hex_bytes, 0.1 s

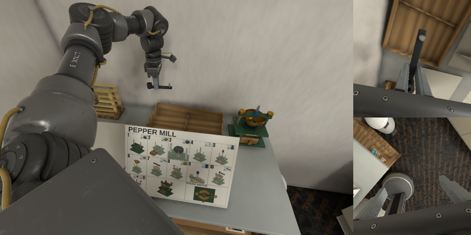R 585 360 16, 0 100 0, 74 0 -67, 110. L -99 437 678, 0 100 0, -9 0 -100, 14. Base. Head 42 44. Camera 1526, 0 70 72, 100 0 0

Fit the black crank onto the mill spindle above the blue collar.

800800800800800800000800800800800800800FFF800800739800800
